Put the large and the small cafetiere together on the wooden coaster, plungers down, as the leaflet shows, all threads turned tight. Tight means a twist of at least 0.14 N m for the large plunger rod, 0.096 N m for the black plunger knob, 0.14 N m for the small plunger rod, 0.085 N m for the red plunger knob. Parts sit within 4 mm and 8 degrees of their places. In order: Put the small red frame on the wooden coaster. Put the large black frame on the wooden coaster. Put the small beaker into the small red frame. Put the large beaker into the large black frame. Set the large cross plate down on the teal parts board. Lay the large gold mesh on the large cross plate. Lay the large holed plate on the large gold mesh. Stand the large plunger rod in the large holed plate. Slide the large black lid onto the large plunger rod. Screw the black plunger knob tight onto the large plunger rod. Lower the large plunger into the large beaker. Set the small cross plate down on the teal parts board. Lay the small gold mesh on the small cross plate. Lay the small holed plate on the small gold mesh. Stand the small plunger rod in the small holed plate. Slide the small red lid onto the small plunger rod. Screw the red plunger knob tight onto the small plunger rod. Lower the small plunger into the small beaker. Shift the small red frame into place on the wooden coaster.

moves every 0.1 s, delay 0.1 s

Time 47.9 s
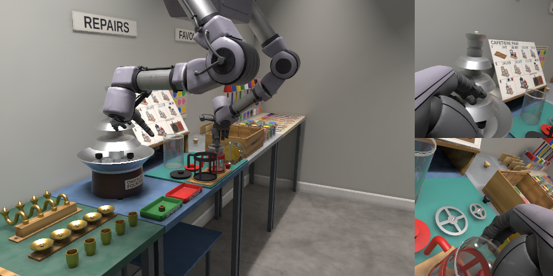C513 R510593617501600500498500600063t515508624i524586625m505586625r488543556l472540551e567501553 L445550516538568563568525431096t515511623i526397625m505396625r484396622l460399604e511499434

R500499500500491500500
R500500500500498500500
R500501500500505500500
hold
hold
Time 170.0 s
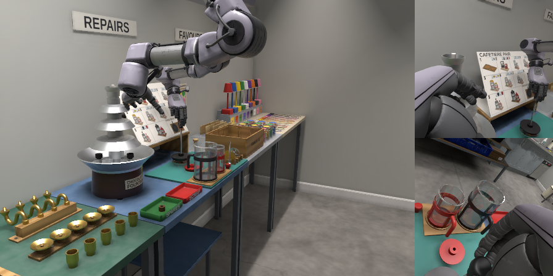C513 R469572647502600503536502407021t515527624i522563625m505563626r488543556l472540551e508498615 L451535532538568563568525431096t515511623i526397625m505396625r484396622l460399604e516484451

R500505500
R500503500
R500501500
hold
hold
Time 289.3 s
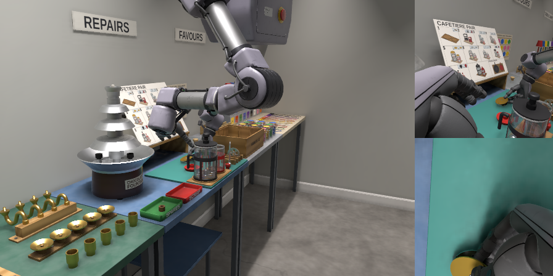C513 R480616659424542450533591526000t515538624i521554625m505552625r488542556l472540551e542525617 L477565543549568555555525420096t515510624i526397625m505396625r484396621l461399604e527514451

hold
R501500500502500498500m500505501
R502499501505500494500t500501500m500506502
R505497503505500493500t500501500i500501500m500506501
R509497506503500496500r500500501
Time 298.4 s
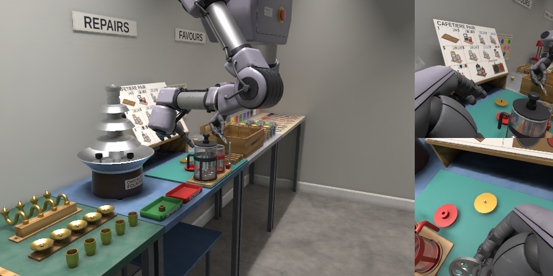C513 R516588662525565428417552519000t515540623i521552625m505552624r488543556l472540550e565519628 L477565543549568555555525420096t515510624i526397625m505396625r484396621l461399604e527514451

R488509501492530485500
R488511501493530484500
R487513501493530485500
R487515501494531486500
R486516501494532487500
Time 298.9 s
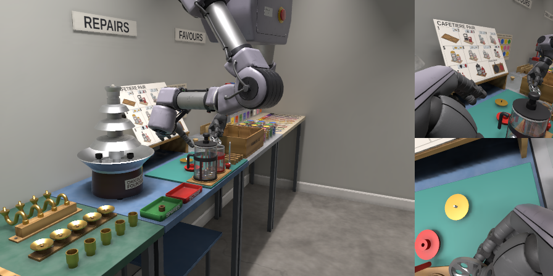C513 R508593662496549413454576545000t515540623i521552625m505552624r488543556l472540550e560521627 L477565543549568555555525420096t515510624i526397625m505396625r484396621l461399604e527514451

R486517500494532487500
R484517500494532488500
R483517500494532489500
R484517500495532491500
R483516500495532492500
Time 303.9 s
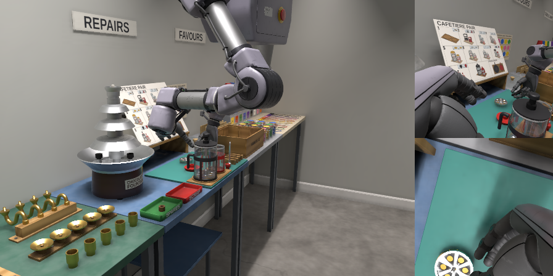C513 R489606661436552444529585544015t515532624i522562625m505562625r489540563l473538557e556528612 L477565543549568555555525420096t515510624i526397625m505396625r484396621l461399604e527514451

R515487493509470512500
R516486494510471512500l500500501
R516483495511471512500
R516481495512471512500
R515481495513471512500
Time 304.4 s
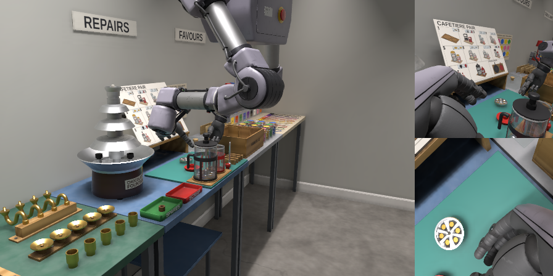C513 R498599656462554425481575563017t515531624i522563625m505563625r489540566l473537559e568526614 L477565543549568555555525420096t515510624i526397625m505396625r484396621l461399604e527514451

R514481495513472511500
R513481494513472511500
R513481494513472511500
R513481493513472511500
R512482491513472511500
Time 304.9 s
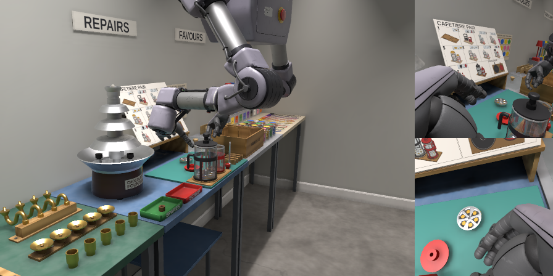C513 R507589653491569428434550556017t515531624i522563625m505563625r489540566l473537559e582522616 L477565543549568555555525420096t515510624i526397625m505396625r484396621l461399604e527514451

R511484490512471510500
R512485489512471510500
R512486489512471511500
R512489487512471511500t500499501i500501500m500501500
R511492487511472511500
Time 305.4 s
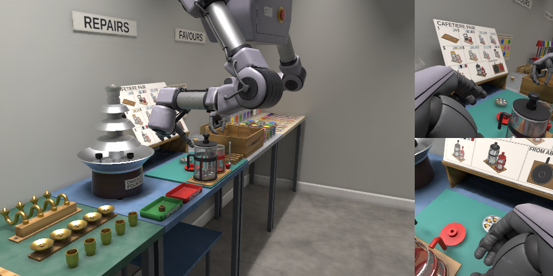C513 R514580648510585448405524521017t515531624i522563625m505563625r489540566l473537559e593515618 L477565543549568555555525420096t515510624i526397625m505396625r484396621l461399604e527514451

R512494486511471512500t500499500
R513498486511471512500
R513501486511472513500
R514505487510471514500
R516509488510472514500
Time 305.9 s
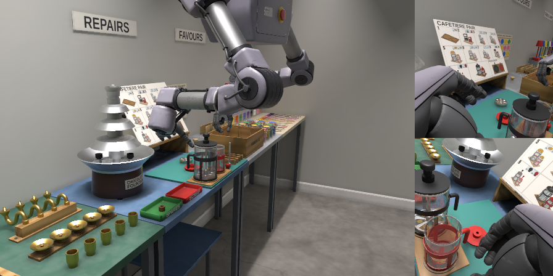C513 R521579642511596475404503471019t515530624i522564626m505564625r489540566l473537559e602509619 L477565543549568555555525420096t515510624i526397625m505396625r484396621l461399604e527514451

R516512488510473515500
R515513489510475515500
R510508493506484509500
R503503498502494503500
hold
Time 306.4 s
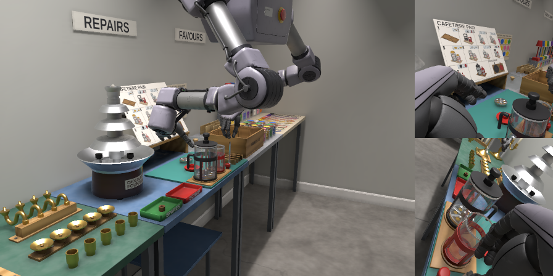C513 R528584636494600494427492432019t515530624i522564626m505564625r489540566l473537559e607506617 L477565543549568555555525420096t515510624i526397625m505396625r484396621l461399604e527514451

hold
R500509500
R499519499
R498523498
R498521498
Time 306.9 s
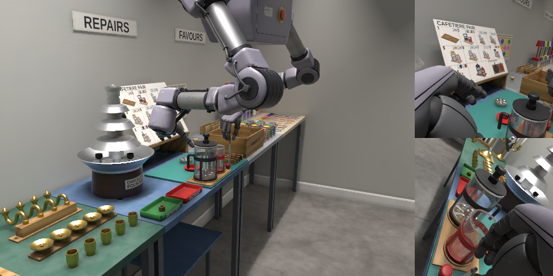C513 R527588636494600494428491431019t515530624i522564626m505564625r489540566l473537559e605510614 L477565543549568555555525420096t515510624i526397625m505396625r484396621l461399604e527514451

R500513500
R500505500
hold
Rt500501500i500498500m500498500
Rt500505500i499494500m500495500
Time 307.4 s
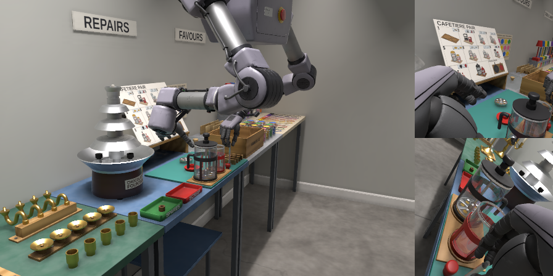C513 R527594636494600494428492431019t515530624i522564626m505564625r489540566l473537559e601514611 L477565543549568555555525420096t515510624i526397625m505396625r484396621l461399604e527514451

Rm500495500
Rt500504500i499494500m500495500
Rt500504500i499494500m500495500
Rt500504500i499494500m500495500
Rt500504500i499494499m500494499
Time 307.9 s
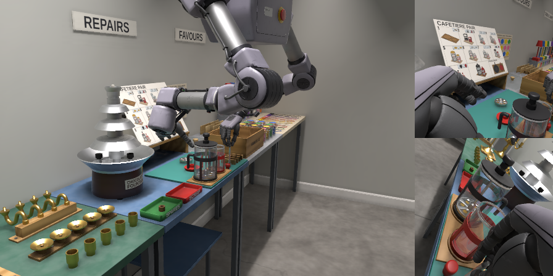C513 R527594636494600494428492431007t515535624i521557626m505558626r489540566l473537559e601514611 L477565543549568555555525420096t515510624i526397625m505396625r484396621l461399604e527514451

Rt500504500m500495499
Rt500503499m500499499
Rt501509496i500495498m500497498r500501498l500500498
Rt501515494i499492497m500495497r500500497
Rt502515494m500493497l500500497
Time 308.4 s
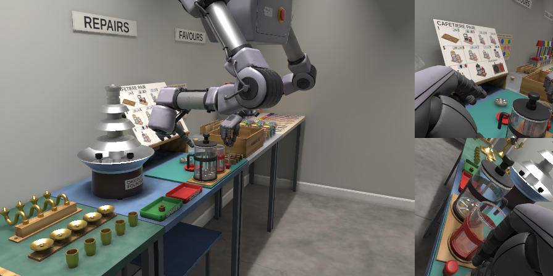C513 R527594636494600494428492431000t515538624i521552625m505554625r489540565l473537559e601514611 L477565543549568555555525420096t515510624i526397625m505396625r484396621l461399604e527514451

Ri499492497r500500497
Rm500492496r500500497l500500498
Rt501513495l500500498
Rr500500497l500500498
hold
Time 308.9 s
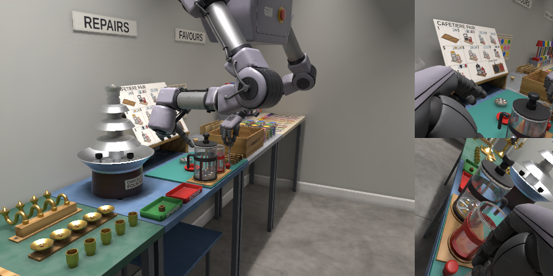C513 R527594636494600494428492431000t516540623i521551625m505553625r489540560l473537555e601514611 L477565543549568555555525420096t515510624i526397625m505396625r484396621l461399604e527514451

R500499500r500501497l500501498
R500492500
R500484500
R499477501r500501499l500501498
R496474501t501514495
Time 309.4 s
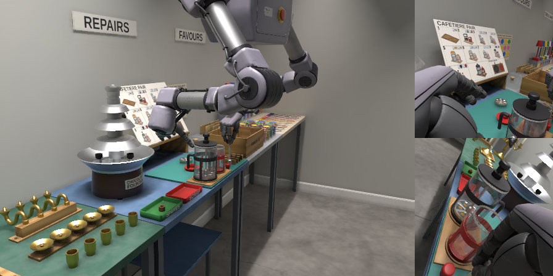C513 R527590636494600494428492431000t515540623i521551625m505553625r488541557l473538553e603512612 L477565543549568555555525420096t515510624i526397625m505396625r484396621l461399604e527514451

R485481505500498500500t501515494i499492497m500492496r500501499
R474490508500496500500r500501499l500501499
R464497511500495500500
R461501513500495500500
R460502513500494500500
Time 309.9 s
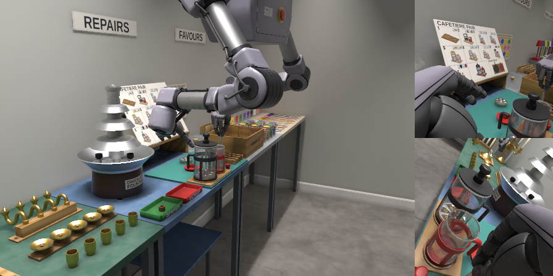C513 R515583640494600494432492427000t515540623i521550625m505553625r488543556l472540551e596516615 L477565543548568555555525420096t515510624i526397625m505396625r484396621l461399604e527514451

R460502513500494500500
R460502513500495500500
R459502514500494500500
R460502513501494500500
R460502513501495500500
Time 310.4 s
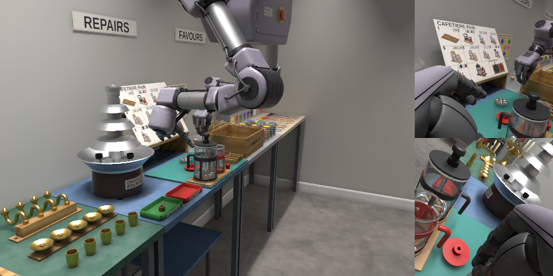C513 R493584648495600493441491420000t515540623i521550625m505553625r488543556l472540551e565526615 L477565543548568555555525420096t515510624i526397625m505396625r484396621l461399604e528514451

R465501511500495500500
R471500509500496500500
R480500507501497500500
R488501504
R491501503501499500500
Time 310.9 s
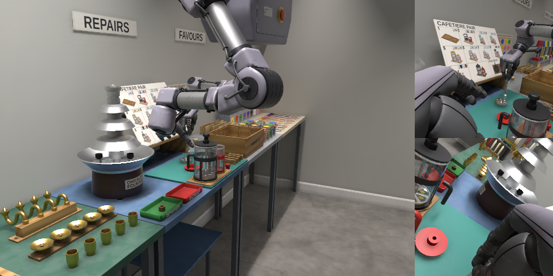C513 R477585653495600493447491416000t515540623i521550625m505553625r488543556l472540551e541524619 L477565543548568555555525420096t515510624i526397625m505396625r484396621l461399604e527514451

R491500503500499500500
R493499502500499500500
R498500501
hold
hold
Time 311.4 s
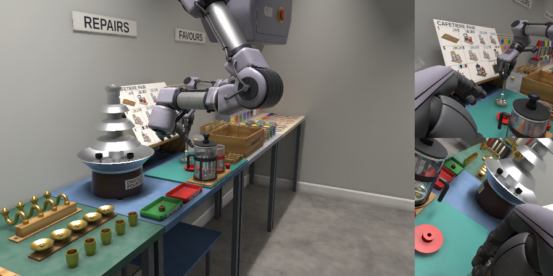C513 R474585654496600493448492415000t515540623i521550625m505553625r488543556l472540551e536522620 L477565543549568555555525420096t515510624i526397625m505396625r484396621l461399604e527514451

hold
hold
hold
R500502500
R500504499
R499505499
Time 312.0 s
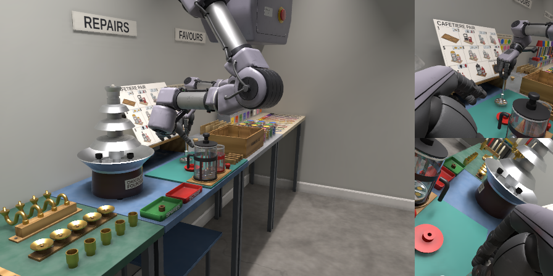C513 R474586654495600493448492415000t515540623i521550625m505553625r488543556l472540551e536522620 L477565543549568555555525420096t515510624i526397625m505396625r484396621l461399604e527514451

R499504499
R499504499
R500504499
Rt500515495
hold
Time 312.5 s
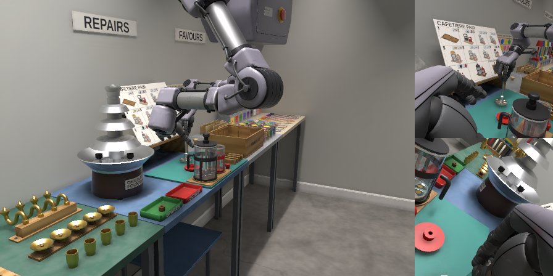C513 R474588654495600493448491415000t515540623i521550625m505553625r488543556l472540551e534522620 L477565543549568555555525420096t515510624i526397625m505396625r484396621l461399604e527514451

R500500500
R500501500t500509497i500496498m500493497
R500503500
R500504500m500493496
R500505500
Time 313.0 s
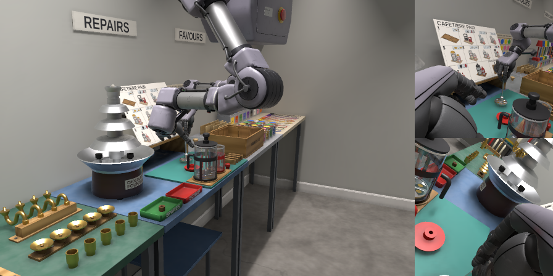C513 R474589654495600493448492415000t515540624i521550625m505553625r488543556l472540551e534522620 L477565543549568555555525420096t515510624i526397625m505396625r484396621l461399604e527514451

R501507499t500511496i500495499m500492496
Rt500513495i500494498m500491496
R502506498t500514494i500493497m500490495
hold
Ri500495498m500491495
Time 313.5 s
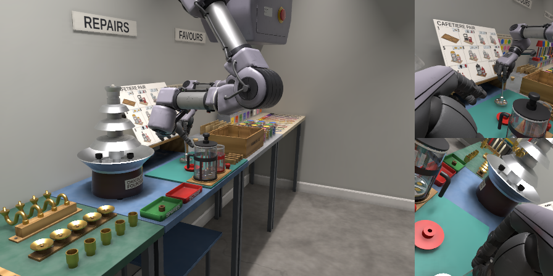C513 R473589654495600493448491415000t515541623i521549625m505554625r488543556l472540551e534522620 L477565543549568555555525420096t515510624i526397625m505396625r484396621l461399604e527514451

hold
R503500498
R503496498500500499500
R501496499m500489495
Rt500507498i500497499m500491496
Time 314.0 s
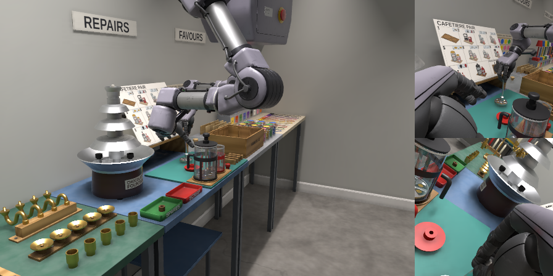C513 R474588653496600493448492415000t515541623i521549625m505554625r488543556l472540551e534522620 L477565543549568555555525420096t515510624i526397625m505396625r484396621l461399604e527514451

hold
hold
Rt501509497i500498499m500492496
hold
hold
